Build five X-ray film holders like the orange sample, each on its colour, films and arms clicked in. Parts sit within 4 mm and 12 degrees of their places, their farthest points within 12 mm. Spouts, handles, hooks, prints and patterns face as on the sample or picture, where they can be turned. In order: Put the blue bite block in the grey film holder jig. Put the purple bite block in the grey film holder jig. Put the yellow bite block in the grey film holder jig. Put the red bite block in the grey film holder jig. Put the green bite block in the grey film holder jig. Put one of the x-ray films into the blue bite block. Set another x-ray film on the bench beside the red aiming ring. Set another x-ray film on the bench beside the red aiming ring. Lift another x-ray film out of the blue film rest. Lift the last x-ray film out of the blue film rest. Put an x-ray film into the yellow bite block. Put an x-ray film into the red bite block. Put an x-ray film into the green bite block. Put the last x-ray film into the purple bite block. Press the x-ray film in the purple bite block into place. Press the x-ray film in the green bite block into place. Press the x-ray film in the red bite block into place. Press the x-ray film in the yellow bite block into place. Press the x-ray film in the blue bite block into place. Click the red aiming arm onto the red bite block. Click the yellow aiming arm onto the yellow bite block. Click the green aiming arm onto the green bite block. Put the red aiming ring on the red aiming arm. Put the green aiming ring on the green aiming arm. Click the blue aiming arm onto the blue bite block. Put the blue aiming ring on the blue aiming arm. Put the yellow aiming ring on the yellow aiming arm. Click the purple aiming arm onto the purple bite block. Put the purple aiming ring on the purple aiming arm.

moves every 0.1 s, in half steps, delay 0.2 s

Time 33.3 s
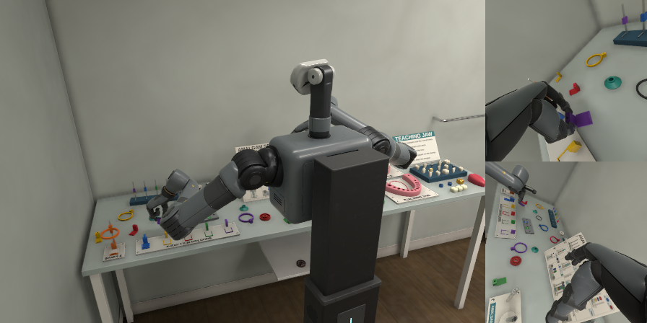C524 R561650622500600500412500547096t517487622i529606623m506607625r482607621e652646575 L400710574497600498600503499005t517469623i525440625m506455564r487458557e442658485

L563500503497564497500e488468458
L564500505497564497500e490468463
L564500505499564496500e490466470
L562500506499564496500e489466476
L562502506497564497500e487464483
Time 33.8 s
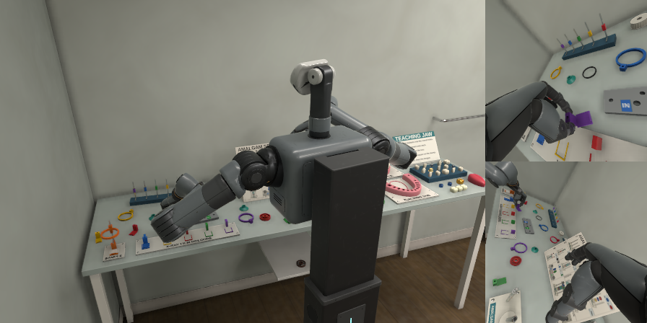C524 R561650622500600500412500547096t517487622i529606623m506607625r482607621e652646575 L417710575498600496582499442005t517469623i525440625m506455564r487458557e439650473

L564500505497564497500e485462492
L564500505498564499500e485462498
L564500505498564501500e485464506
L564500505498564499500
L564500505498564499500
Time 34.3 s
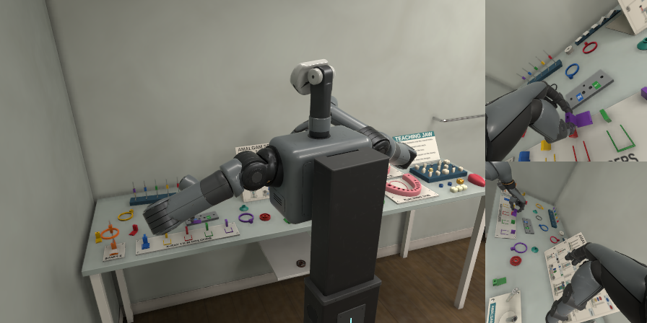C524 R561650622500600500412500547096t517487622i529606623m506607625r482607621e652646575 L435710577496600494533495406005t517469623i525440625m506455564r487458557e435640469

L564500507498564501500
L564500507498564501500
L566500505496564499500
L563500503496564501500
L563500503498564501500
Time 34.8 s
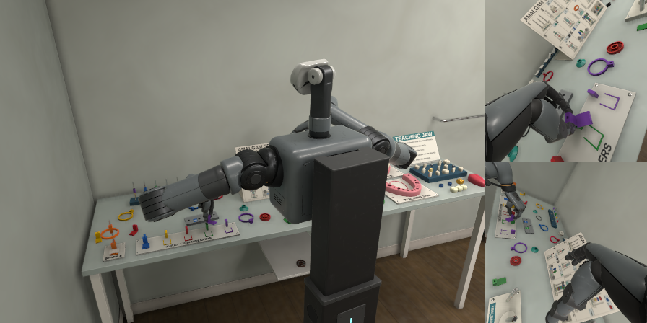C524 R561650622500600500412500547096t517487622i529606623m506607625r482607621e652646575 L452711578492600495474493404005t517469623i525440625m506455564r487458557e431633475

L561502504496562501500
L551502505498552501500
L534502503498536499500
L521504501498522499500
L515502500500514500500
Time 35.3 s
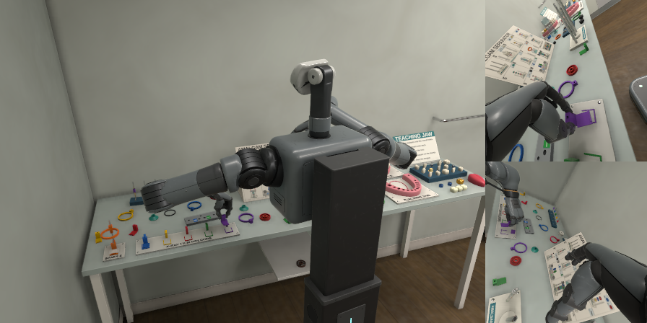C524 R561650622500600500412500547096t517487622i529606623m506607625r482607621e652646575 L468711579488599497427490433005t517469623i525440625m506455564r487458557e430633486

L511500501500508500500
L506500500500506500500
hold
hold
hold
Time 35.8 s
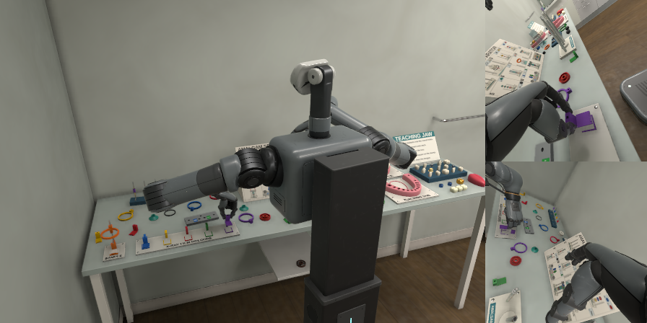C524 R561650622500600500412500547096t517487622i529606623m506607625r482607621e652646575 L472712580488599498418489443005t517469623i525440625m506455564r487458557e430635489

hold
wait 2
L499510502498500501500
L496522507498502499500
L494528510
L494530510498502499500
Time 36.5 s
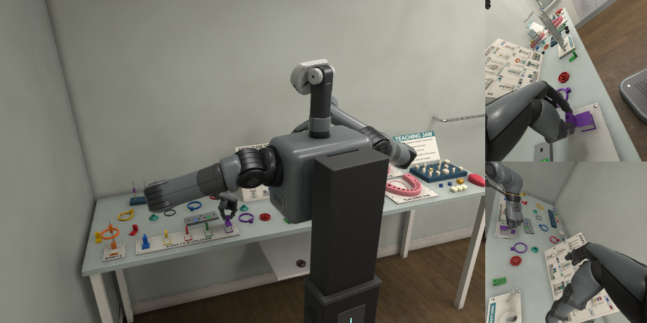C524 R561650622500600500412500547096t517487622i529606623m506607625r482607621e652646575 L472713580488599497418489444005t517469623i525440625m506455564r487458557e430636489

L496524509498502499500
L496518509
L499514504
L499512502
L501510502
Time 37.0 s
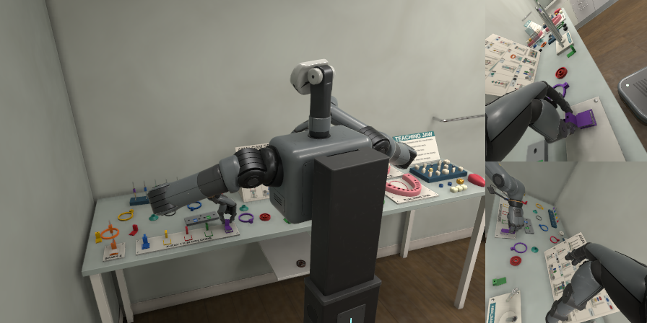C524 R561650622500600500412500547096t517487622i529606623m506607625r482607621e652646575 L471720582490599496417489445005t517470623i525440625m506455564r487458557e432640493

L501508504
L503504503
L505502503501500498500
L503502503502500493500
L501502502504500491500
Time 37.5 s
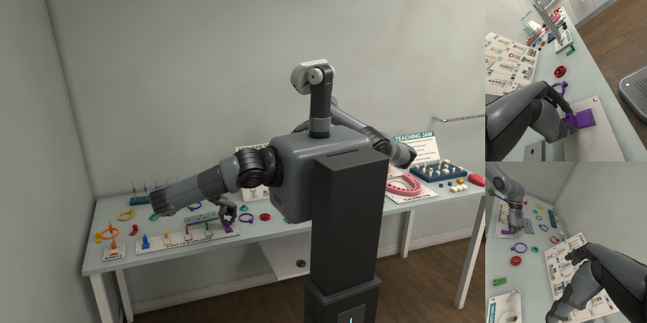C524 R561650622500600500412500547096t517487622i529606623m506607625r482607621e652646575 L471722582490599496417489445005t517470623i525441624m506455564r487458557e433642494

L498502501503500489500
L498504501503500487500
L498502501503500489500
hold
hold
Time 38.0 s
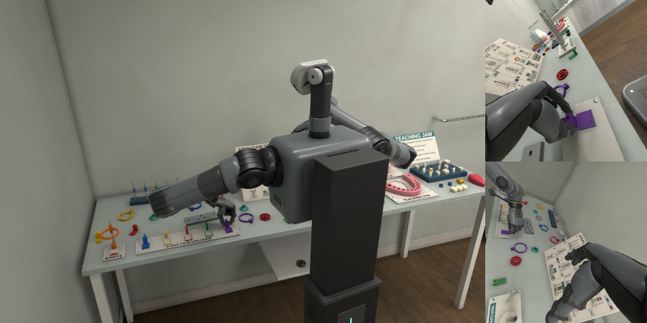C524 R561650622500600500412500547096t517487622i529606623m506607625r482607621e652646575 L471722582499600499416498445006t517471623i525442624m506455564r487458557e433642492

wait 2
Lt501495499i500504499
Lt500501500i500501500
Li500499500
Lt500501500i500498500
Lt500501500i500497500
Lt500502500i500497500
Lt501506500i501493500m500501504r500501504
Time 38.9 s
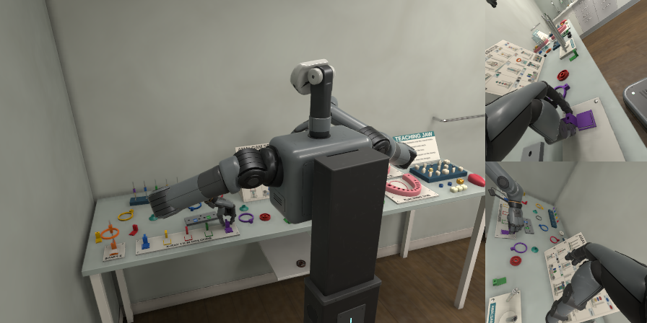C524 R561650622500600500412500547096t517487622i529606623m506607625r482607621e652646575 L471722583500600499416500445009t516473624i525440624m506455564r487458557e433642492

Lt501505500i501493500m500501507r500502506
Lt500503500m500502507r500502506
Lt500499500m500500506r500501506
Lm500500505r500500504
hold
